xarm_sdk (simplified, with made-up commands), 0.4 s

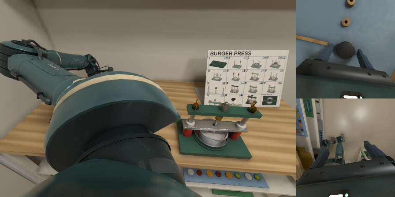R 307 -281 263, 0 0 -100, 0 -100 0, 110. L 8 700 36, 28 -11 -95, -36 -93 0, 74. Base. Head 72 39. Camera 55 81 482, 23 74 -64, 95 -30 0
right.set_servo_cartesian([307.0, -281.2, 262.8, -179.9, 0.0, 0.0])
right.set_gripper_position(850)
left.set_servo_cartesian([7.9, 699.9, 36.5, -179.9, -17.4, -21.2])
left.set_gripper_position(572)
base.move(0.0, 0.0, 0.0)
head.move(72.4, 39.4)

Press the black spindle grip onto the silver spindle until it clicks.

right.set_servo_cartesian([307.0, -281.3, 263.0, -179.9, 0.0, 0.0])
left.set_servo_cartesian([7.9, 699.8, 35.0, -179.9, -16.9, -21.2])
left.set_gripper_position(263)
